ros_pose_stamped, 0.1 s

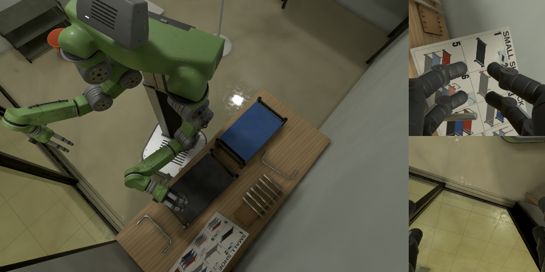R 370 -387 239, 0 0 -100, 0 100 0, 126, tips 18 -74 147, 18 74 147, -18 74 147, -18 -74 147. L 394 301 226, 5 97 -24, 35 21 91, 20, tips 19 18 147, 18 -18 147, -18 -18 147, -18 18 146. Base. Camera 437 383 1303, -33 -11 -94, -39 92 3
right_pose: {position: {x: 0.3703, y: -0.3874, z: 0.2390}, orientation: {x: 0.000, y: -1.000, z: 0.000, w: 0.001}}
right_gripper: {position: 0.1261}
right_thumb: {thumb_x: 0.0184, thumb_y: -0.0738, thumb_z: 0.1467}
right_index: {index_x: 0.0184, index_y: 0.0736, index_z: 0.1467}
right_middle: {middle_x: -0.0184, middle_y: 0.0736, middle_z: 0.1467}
right_ring: {ring_x: -0.0184, ring_y: -0.0736, ring_z: 0.1467}
left_pose: {position: {x: 0.3945, y: 0.3015, z: 0.2257}, orientation: {x: -0.157, y: -0.772, z: -0.610, w: 0.090}}
left_gripper: {position: 0.0204}
left_thumb: {thumb_x: 0.0185, thumb_y: 0.0181, thumb_z: 0.1469}
left_index: {index_x: 0.0184, index_y: -0.0183, index_z: 0.1465}
left_middle: {middle_x: -0.0184, middle_y: -0.0181, middle_z: 0.1465}
left_ring: {ring_x: -0.0184, ring_y: 0.0181, ring_z: 0.1462}
base: {forward: 0.0000, left: 0.0000, turn_left: 0.000}

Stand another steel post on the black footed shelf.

right_pose: {position: {x: 0.3702, y: -0.3874, z: 0.2390}, orientation: {x: 0.000, y: -1.000, z: 0.000, w: 0.000}}
left_pose: {position: {x: 0.3871, y: 0.3173, z: 0.2239}, orientation: {x: -0.080, y: -0.794, z: -0.599, w: 0.064}}
left_gripper: {position: 0.0205}
left_thumb: {thumb_x: 0.0186, thumb_y: 0.0178, thumb_z: 0.1464}
left_index: {index_x: 0.0184, index_y: -0.0178, index_z: 0.1464}
left_middle: {middle_x: -0.0184, middle_y: -0.0179, middle_z: 0.1465}
left_ring: {ring_x: -0.0184, ring_y: 0.0179, ring_z: 0.1462}
